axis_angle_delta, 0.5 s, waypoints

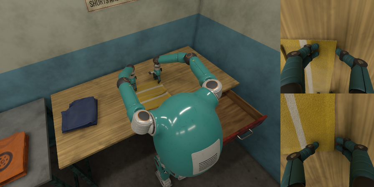R 613 -173 818, 1 -1 -100, 100 -9 1, 43, tips 0 -31 145, 12 30 146, -12 30 147. L 632 73 819, 0 0 -100, 100 -8 0, 43, tips 0 31 145, 12 -29 147, -12 -30 147. Base. Camera -370 388 1871, 63 -24 -73, -43 -90 -8

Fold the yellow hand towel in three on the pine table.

right position: 0.0 -0.1 -0.3; rotation: -0.83 -0.04 0.56 0.3; gripper: 3.4; thumb: 0.0 0.4 0.0; index: 0.0 -0.6 0.0; middle: 0.0 -0.7 0.0
left position: 0.0 0.0 -0.1; rotation: 0.43 -0.90 -0.04 0.4; gripper: 3.2; thumb: 0.0 -0.6 0.0; index: 0.0 0.6 0.0; middle: 0.0 0.6 0.0
base: 0.0 0.0 0.0
